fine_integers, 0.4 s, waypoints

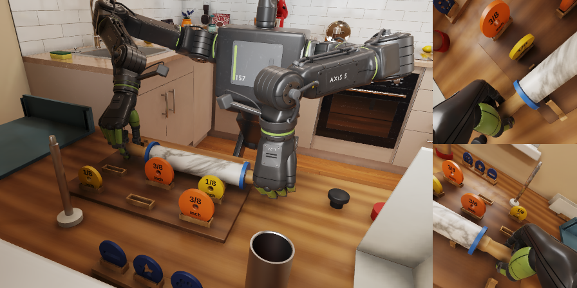R 523 -184 36, -8 18 -98, 100 2 -8, 10, tips 15 31 125, 15 69 126, 6 43 74, -10 40 66, -22 39 60. L 515 169 34, -65 12 -75, -76 -1 65, 7, tips 15 -31 125, 16 -62 126, 6 -43 74, -10 -40 66, -22 -39 59. Camera 1047 240 378, -84 -32 -44, -38 93 4
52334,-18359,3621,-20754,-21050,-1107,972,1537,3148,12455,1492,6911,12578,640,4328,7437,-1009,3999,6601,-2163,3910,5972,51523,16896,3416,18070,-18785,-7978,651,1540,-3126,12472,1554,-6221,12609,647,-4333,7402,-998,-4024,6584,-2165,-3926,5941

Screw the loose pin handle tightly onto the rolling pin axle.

52357,-18384,3589,-20756,-21043,-1105,0,1732,5309,11691,1889,4637,11882,639,4333,7140,-1009,3999,6301,-2063,3910,5672,51544,16901,3405,18073,-18782,-7977,0,1852,-6489,10921,2259,-2507,10768,652,-4346,6878,-995,-4024,6112,-2011,-3929,5507
